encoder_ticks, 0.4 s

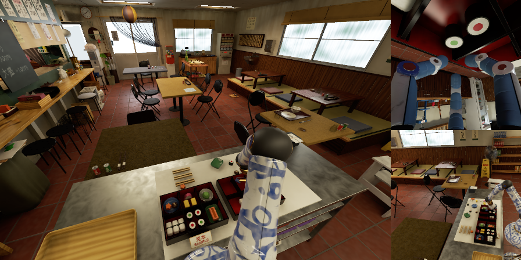R joints 41 37 8 110 -52 49 83, 336 -351 894, -33 -41 -85, 29 -90 32, 30, tips 0 -22 146, 21 12 146, -19 11 146. Torso joints 554. Base. Camera 24 122 1599, 79 -27 -55, -32 -95 0
2516,2474,2139,3302,1459,2606,2988,30,0,-22,146,21,12,146,-19,11,146,554,0,0,2048

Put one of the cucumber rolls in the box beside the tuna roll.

2508,2499,2134,3288,1456,2616,2985,30,0,-22,147,20,12,147,-19,11,147,554,0,0,2048
